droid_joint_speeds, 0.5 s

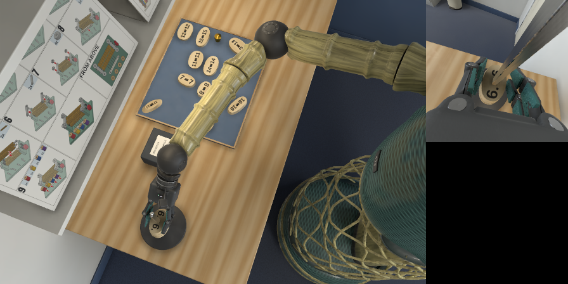R joints 72 13 94 87 86 45 -20, 740 306 158, 3 71 -70, 100 -4 1, 51. Torso joints 713. Base. Camera 527 401 1369, 10 -31 -95, -95 -30 0

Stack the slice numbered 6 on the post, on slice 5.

[-0.01, 0.00, 0.00, -0.01, 0.00, -0.01, -0.02, 0.46, 0.000, 0.000, 0.000, 0.000]
